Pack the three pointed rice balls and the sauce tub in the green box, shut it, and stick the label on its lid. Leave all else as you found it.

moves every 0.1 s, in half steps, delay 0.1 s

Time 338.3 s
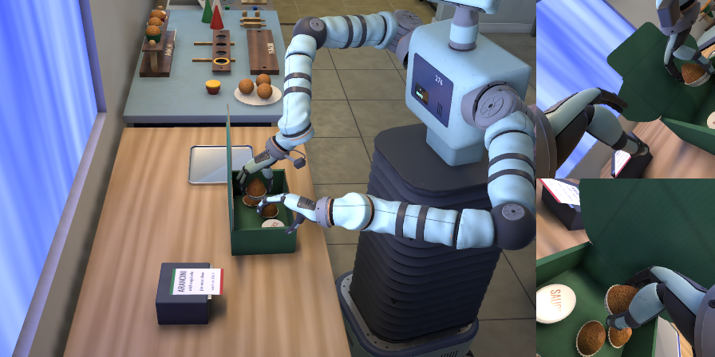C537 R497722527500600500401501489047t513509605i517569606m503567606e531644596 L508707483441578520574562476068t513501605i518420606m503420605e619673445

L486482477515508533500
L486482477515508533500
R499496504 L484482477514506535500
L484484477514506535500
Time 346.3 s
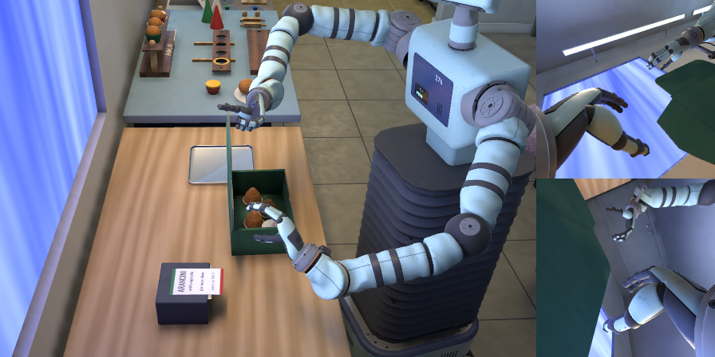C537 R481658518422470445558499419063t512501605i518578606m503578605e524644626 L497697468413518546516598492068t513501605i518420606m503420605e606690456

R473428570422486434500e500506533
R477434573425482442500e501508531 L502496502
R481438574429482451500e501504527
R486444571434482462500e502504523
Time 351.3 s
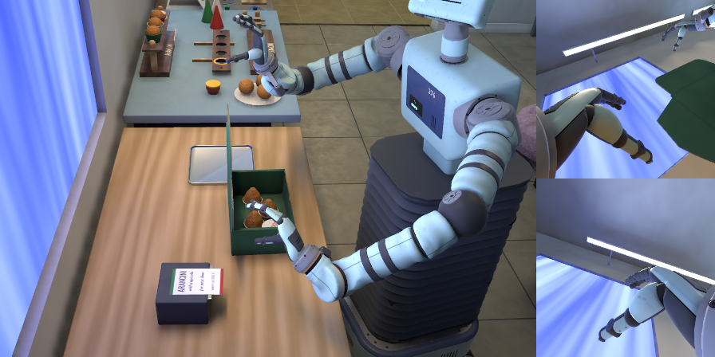C537 R484633556419474447521403515080t513491604i518588604m503589605e531699640 L497697468413518545515598491080t512509604i518412605m503411605e597670449

R507550463509518473500i500501500
R502552464511518473500 L502498502
R502552466511518471500e511518449
R502552464511518471500
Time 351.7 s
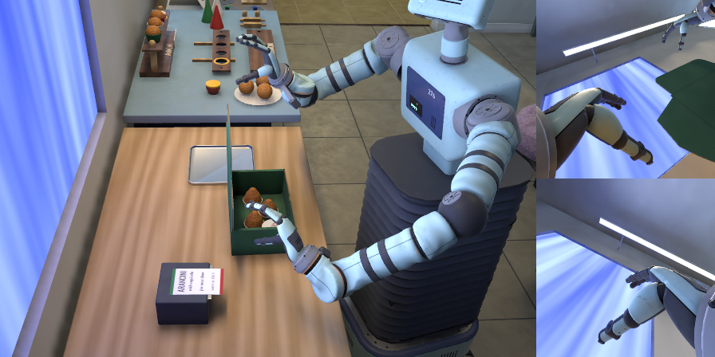C537 R486644548410495458503400506080t512489603i518590604m503589605e534705631 L497697468413518546515598492080t513510603i518412605m503411605e597671449

R500552464511518471500
R498552463509518471500
R500552464509518471500
R500552464509518471500e526510435 L502496502
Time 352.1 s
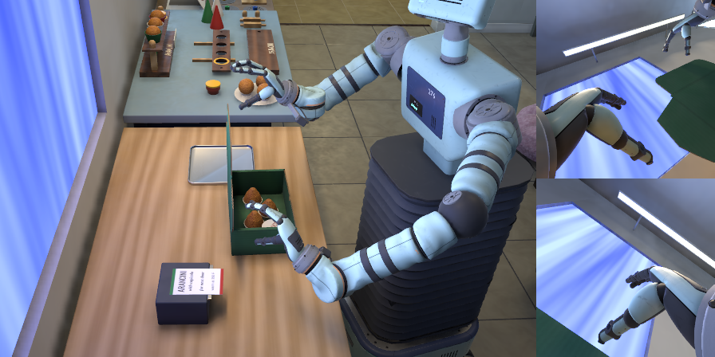C537 R485657540406518471481402500080t512489603i518589604m503589605e538710617 L497697468413517546515598492080t513510603i518412605m503411605e597671449

R498552465511518473500
R498550465511518473500
R501538472508514477500
R501526482505510485500
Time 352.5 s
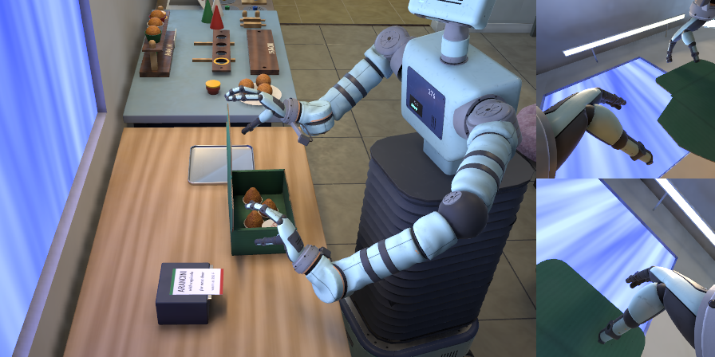C537 R485670532409540486461408496080t512489603i518589604m503589605e544712603 L497697468413517546515598492080t513510603i518412605m503411605e597671449

R501514492501506492500
hold
hold
hold
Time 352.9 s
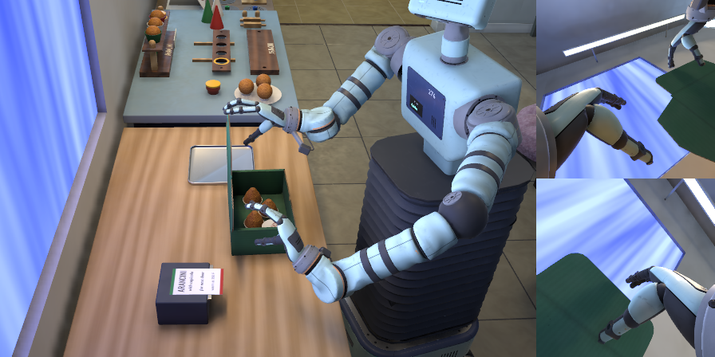C537 R485675529412546492454411496080t512489603i518589604m503589605e547712598 L497697468413517546515598492080t513510603i518412605m503411605e597671449

hold
hold
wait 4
R493500503 L493496507
R484504501 L484496511
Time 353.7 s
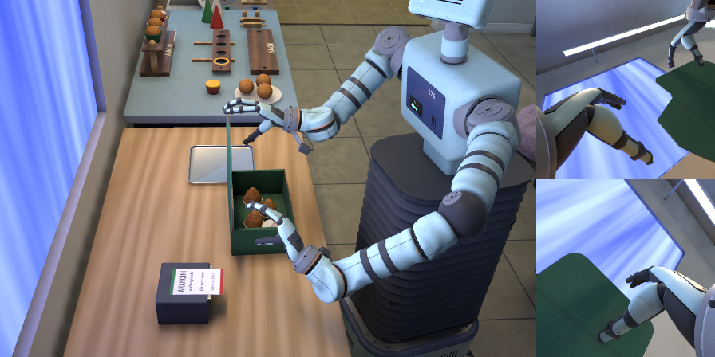C537 R485675529412546492454411496080t512489603i518589604m503589605e547712598 L497697468413517546515598492080t513510603i518412605m503411605e597671449

R475512502 L473496516
R471516501 L466496518
R474518499 L464496520
R482518501 L464496520e460506530
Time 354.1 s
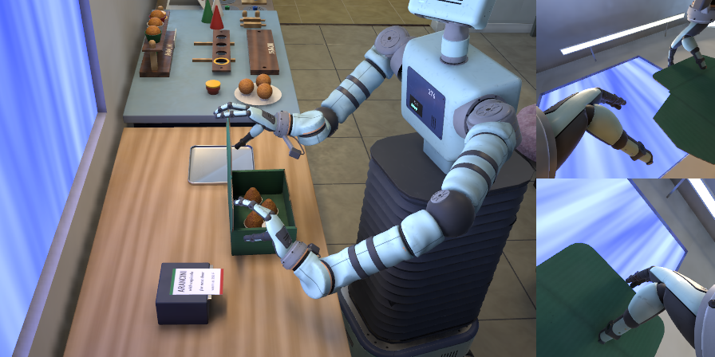C537 R479678529412546492454411496080t512489603i518589604m503589605e546711599 L490697471413517546515598492080t513510603i518412605m503411605e592673452

R491518503 L464496522e460510532
R497516504 L462494522
R504508503500500510500e494500511 L464496520
R510502502499500520500 L464496520
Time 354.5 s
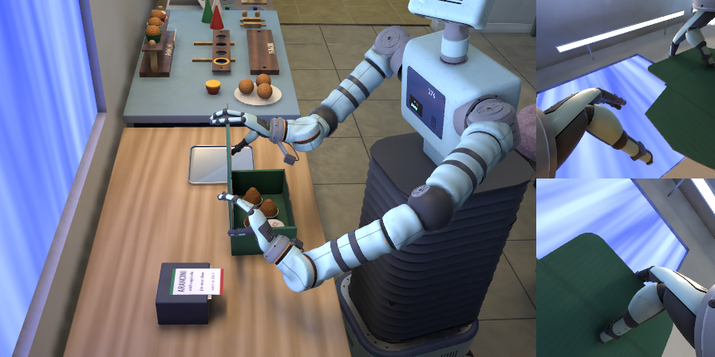C537 R477682528411545492455411496080t512489603i518591604m503589605e546711600 L481697475413517546515598492080t513510603i518412605m503411605e584675458

R512502502497498526500i500498501 L462496522
R511504504497498526500i500497501 L464496520
R511504504497500528500t501501500 L471498515
R512506502497500528500i500495502 L480498513
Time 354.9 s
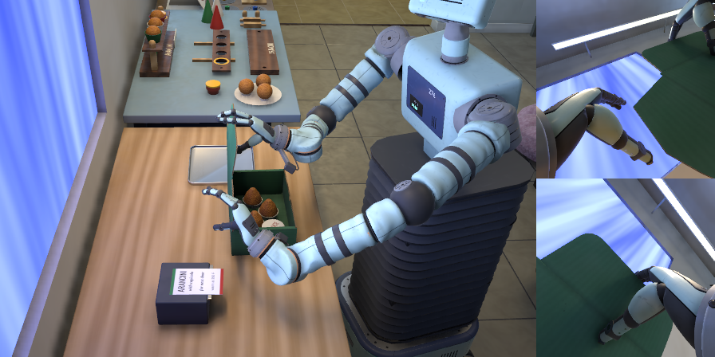C537 R479682529404528491472404498080t512489603i518592603m503589605e545712603 L473697479413517546515598491080t513510603i518412605m503411605e577678466

R514508502498500524500 L490496508
R519512505499500518500i500495502
R526520504500500512500i500492503
R530528505501502508500t501500500i500490504
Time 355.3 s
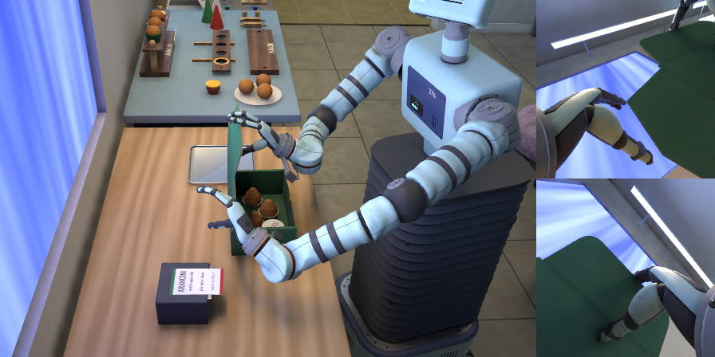C537 R483683529401513490487401500080t513490603i518595602m503589605e545714605 L471697480413517546515598492080t513510603i518412605m503411605e574680470

R528538505i500487505
R522548504t500499500i500483506 L498500502500500498500
R520554503500500498500i499482506e515518509
R520550503500500498500i500486504e515516507
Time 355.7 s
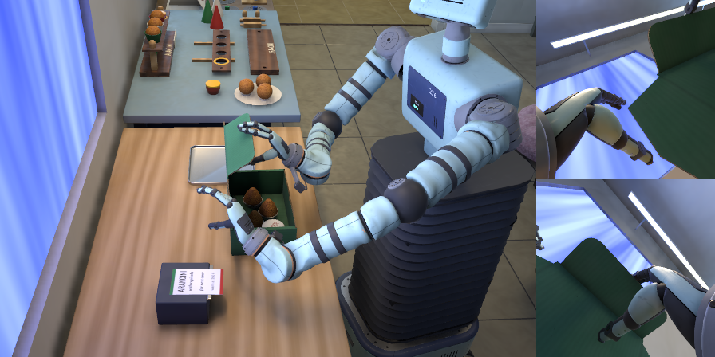C537 R490691529401511491489401500080t513489603i518589604m503589605e550719607 L471697480413518546516598492080t513510603i518412605m503411605e574680470

R515552505501500494500
R510554504501500492500i500495501
R506544503502500488500i500498500
R504532503501500482500i500499500
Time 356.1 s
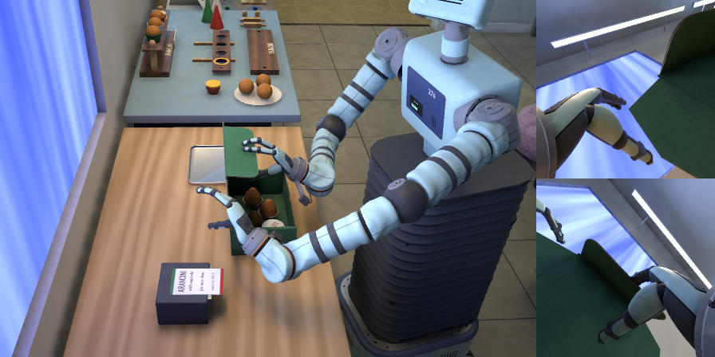C537 R492702530402515491485401499080t513489603i518584605m503589605e554723608 L471697480413518546516598492080t513510603i518412605m503411605e575680469

R502520502502500478500
R502512502502500478500
R502508502502500478500i500493501
R502500502501500482500i499492502
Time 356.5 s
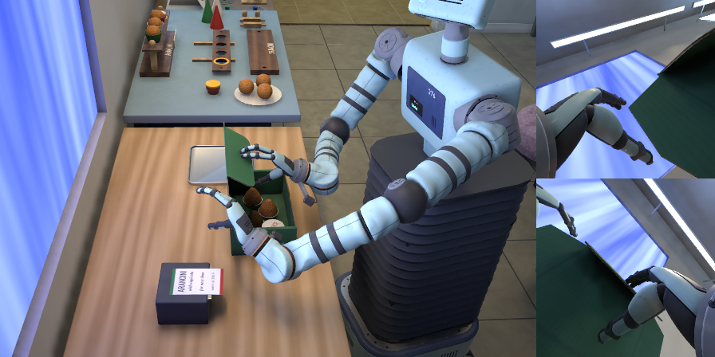C537 R493707530405530491470405498080t513489603i518588604m503590605e557725608 L471697480413518546516598492080t513510603i518412605m503411605e575680469

R506470503501500494500i499491502
R505436507501500504500i499491502e482486499
R498412512i500492502e472478499
R492406523498500498500e472478499
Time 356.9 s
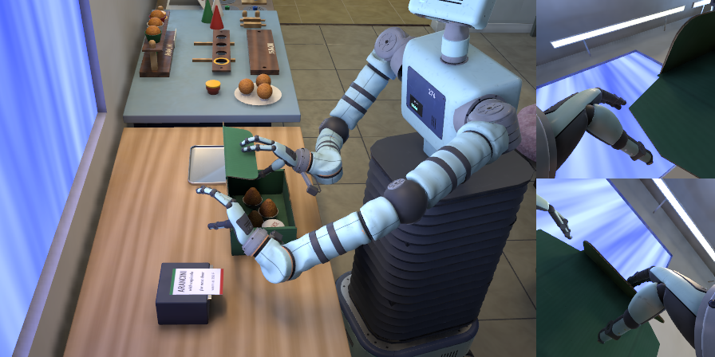C537 R493698530406533491467406497080t513489603i517580606m503590605e556724607 L471697480413518546516598492080t513510603i518412605m503411605e575680469

R493428552499498492500i500502500e479494527
R498458581502494490500i500510498e488510557
R501480598502492488500i500511497e497518577
R500494604500492486500e503516586
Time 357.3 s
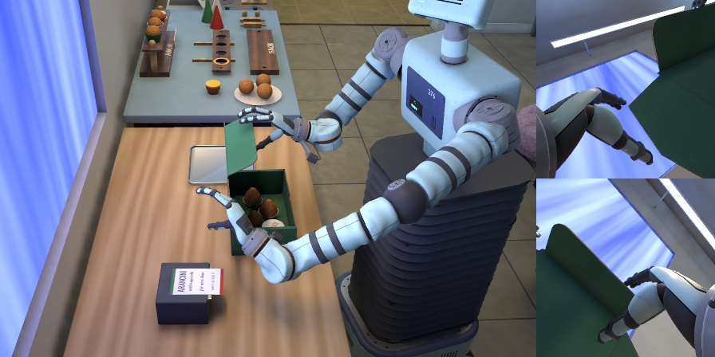C537 R492686543409540488461408495080t513489603i517584606m503590605e552723614 L471697480413518546516598492080t513510603i518412605m503411605e575679469

R494504603499488492500e503508608
R485512597498480500500e501496630
R476518581495474507500e503482635
R471520564492472513500e505472623
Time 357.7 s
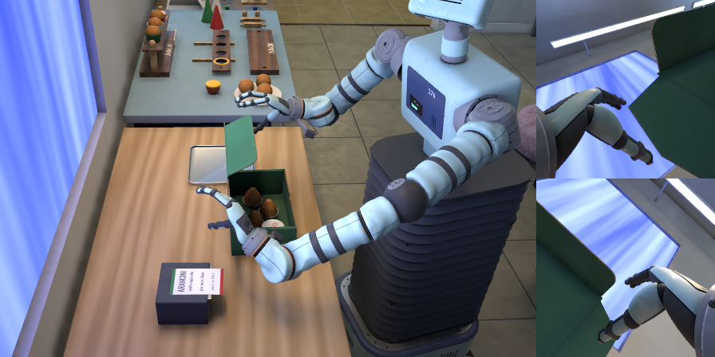C537 R490688564413543476458410490080t513489603i517585605m503590605e552725638 L471697480413518546516598492080t513510603i518412605m503411605e575680469

R467522549491472517500e511468599
R467522539493474519500e516476572
R467520535493474519500e520488548
R466522531491472519500e520502526
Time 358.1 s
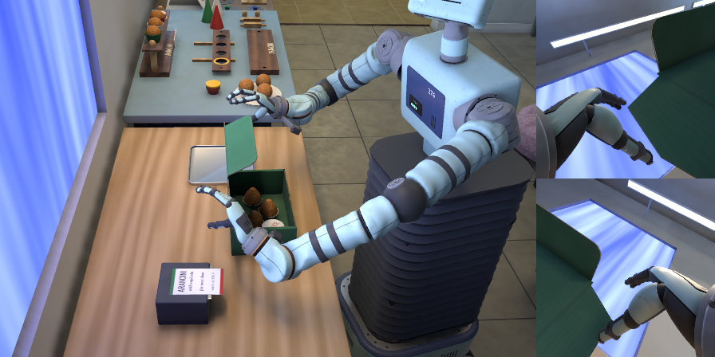C537 R482692574415530456473405489080t513489603i517585605m503590605e555719661 L471697480413518546516598492080t513510603i518412605m503411605e575679469

R453522522493472517500e506504501
R445522511495476515500e479490492
R465512504497486508500e475484494
hold
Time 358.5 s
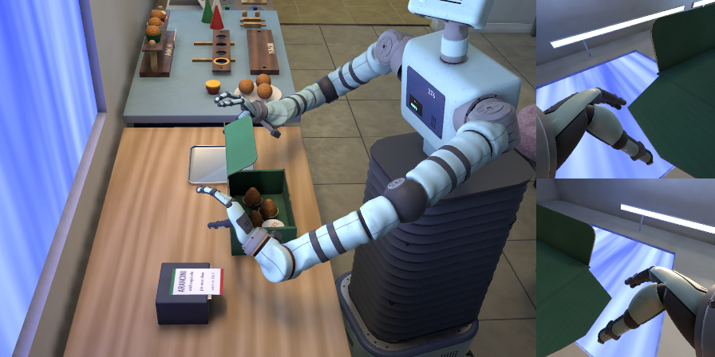C537 R472698577422518440486402489080t513489603i517585605m503590605e556718664 L471697480413518546516598492080t513510603i518412605m503411605e575680469

R504494499
hold
hold
hold
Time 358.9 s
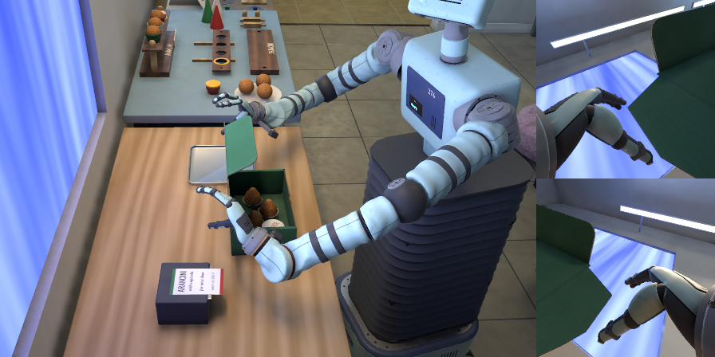C537 R472698577423517439486402490080t513489603i517585605m503590605e555717664 L471697480413518546516598492080t513510603i518412605m503411605e575679469

R502496498
R503494496 L504498501
L506496499
hold
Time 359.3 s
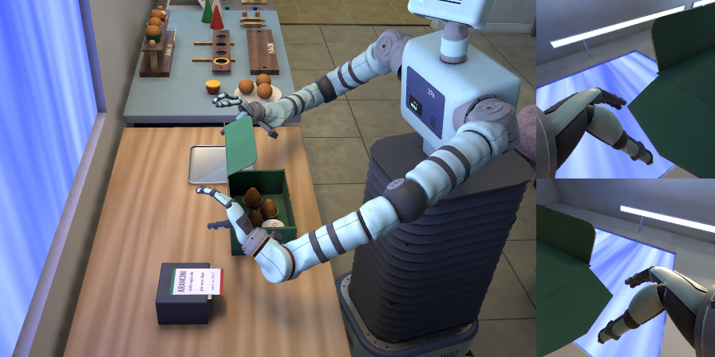C537 R472697577423517439486402490080t513489603i517586605m503590605e555717663 L471697480413518546516598492080t513510603i518412605m503411605e575680469

hold
L504496503
hold
R491496494
R457496478
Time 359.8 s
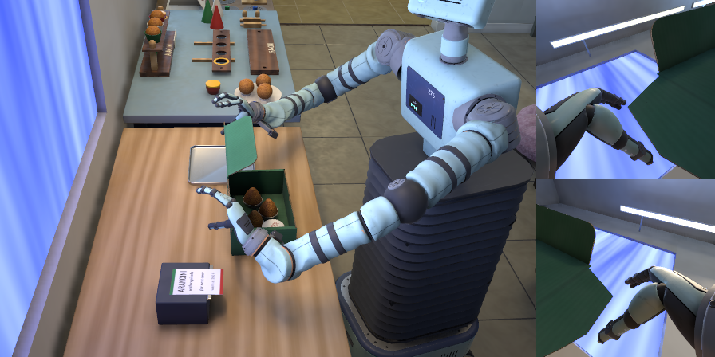C537 R471697577423517439486402490080t513489603i517586605m503590605e554717663 L471697480413518546516598492080t513510603i518412605m503411605e575679469

R436498469
R459498479
R491496494
hold
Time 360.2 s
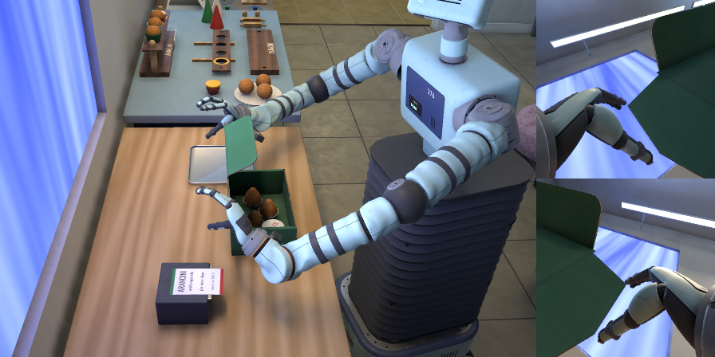C537 R461698572423517439486401490080t513489603i517586605m503590605e547714657 L471698480413518546516598492080t513510603i518412605m503411605e575680469

hold
R502496500
hold
hold
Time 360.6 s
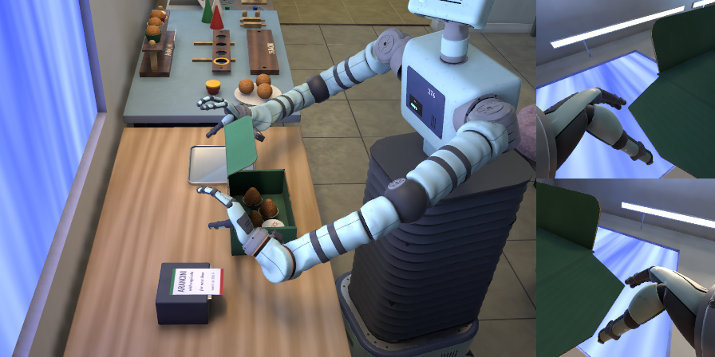C537 R462697572423517439486401490080t513489603i517586605m503590605e547714657 L471697480413518546516598492080t513510603i518412605m503411605e575679469

hold
hold
hold
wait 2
R526496492 L524498512
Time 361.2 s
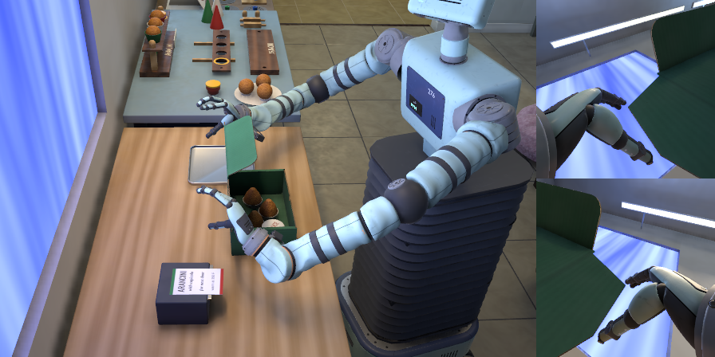C537 R462697572423517439486402490080t513489603i517587605m503590605e547714657 L471697480413518546516598492080t513510603i518412605m503411605e575679469

R547496484 L547496522500498500500
R555494487 L558492518
R554494495 L555492512e533480465
R549498500 L551498511t501500500
